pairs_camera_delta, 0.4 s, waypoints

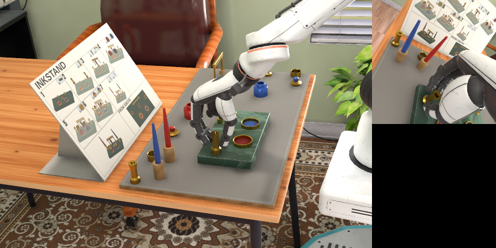R 74 37 1318, 8 87 49, -82 -23 53, 21, tips 21 45 177, 34 88 178, 9 87 178, -14 57 94, -30 55 85. Camera 1513, -8 -86 -50

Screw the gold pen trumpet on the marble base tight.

position x=+0 y=+0 z=+0 rotation rx=+0.1 ry=-0.1 rz=+0.1 grip=-10 thumb thumb_x=+0 thumb_y=+5 thumb_z=+0 index index_x=+0 index_y=-6 index_z=+0 middle middle_x=+0 middle_y=-6 middle_z=+0 ring ring_x=+0 ring_y=+0 ring_z=+0 little little_x=+0 little_y=+1 little_z=-1
